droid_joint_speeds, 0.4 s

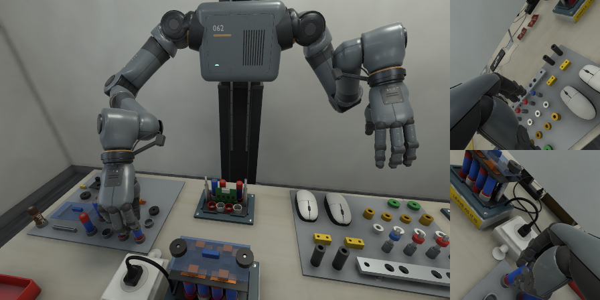R joints 22 49 -38 105 31 -59 36, 602 -211 815, 0 0 -100, 98 21 0, 11, tips 16 32 123, 25 59 125, 6 60 124, -13 40 60. L joints -3 38 2 139 25 -102 10, 438 346 946, -13 27 -96, -98 11 16, 96, tips 17 13 122, 29 -106 123, 6 -107 125, -18 -107 121. Torso joints 640. Base. Camera 885 37 1190, -85 -10 -52, -11 99 -2

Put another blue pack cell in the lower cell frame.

[0.20, 0.16, 0.18, 0.34, 0.20, -0.50, 0.18, 1.00, 0.000, 0.000, 0.000, 0.000, 0.000, 0.000, 0.000, 0.000, 0.000, 0.000, 0.003, -0.006, 0.00, 0.00, 0.00, 0.00, 0.00, -0.01, 0.00, 0.00, 0.000, 0.000, 0.000, 0.000, 0.000, 0.000, 0.000, 0.000, 0.000, 0.000, 0.000, 0.000, -0.002, 0.000, 0.000, 0.000]
